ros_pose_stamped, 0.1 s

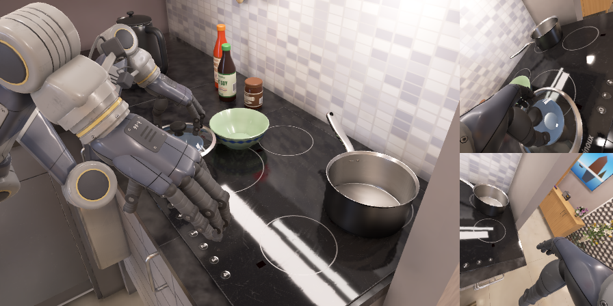R 521 16 249, 0 0 -100, 100 0 0, 96, tips 15 -12 123, 21 106 124, 4 106 125, -13 107 122, -28 104 102. L 377 424 100, -3 -1 -100, -97 -25 4, 68, tips 15 -5 124, 21 -88 125, 4 -89 125, -13 -89 122, -27 -90 109. Camera 663 -298 576, -18 79 -58, 98 20 -2
right_pose: {position: {x: 0.5212, y: 0.0158, z: 0.2487}, orientation: {x: 0.707, y: 0.707, z: -0.002, w: 0.000}}
right_gripper: {position: 0.0960}
right_thumb: {thumb_x: 0.0149, thumb_y: -0.0120, thumb_z: 0.1231}
right_index: {index_x: 0.0211, index_y: 0.1056, index_z: 0.1242}
right_middle: {middle_x: 0.0039, middle_y: 0.1063, middle_z: 0.1253}
right_ring: {ring_x: -0.0126, ring_y: 0.1067, ring_z: 0.1216}
right_little: {little_x: -0.0282, little_y: 0.1043, little_z: 0.1022}
left_pose: {position: {x: 0.3766, y: 0.4237, z: 0.1000}, orientation: {x: 0.792, y: -0.610, z: -0.012, w: 0.013}}
left_gripper: {position: 0.0682}
left_thumb: {thumb_x: 0.0152, thumb_y: -0.0052, thumb_z: 0.1244}
left_index: {index_x: 0.0208, index_y: -0.0883, index_z: 0.1252}
left_middle: {middle_x: 0.0038, middle_y: -0.0887, middle_z: 0.1252}
left_ring: {ring_x: -0.0130, ring_y: -0.0887, ring_z: 0.1219}
left_little: {little_x: -0.0274, little_y: -0.0903, little_z: 0.1087}

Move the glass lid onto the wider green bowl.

right_pose: {position: {x: 0.5210, y: 0.0159, z: 0.2488}, orientation: {x: 0.707, y: 0.707, z: -0.001, w: 0.000}}
left_pose: {position: {x: 0.3766, y: 0.4259, z: 0.1114}, orientation: {x: 0.792, y: -0.610, z: -0.007, w: 0.010}}
left_thumb: {thumb_x: 0.0152, thumb_y: -0.0047, thumb_z: 0.1244}
left_index: {index_x: 0.0210, index_y: -0.0887, index_z: 0.1250}
left_middle: {middle_x: 0.0038, middle_y: -0.0886, middle_z: 0.1254}
left_ring: {ring_x: -0.0130, ring_y: -0.0889, ring_z: 0.1219}
left_little: {little_x: -0.0274, little_y: -0.0905, little_z: 0.1086}
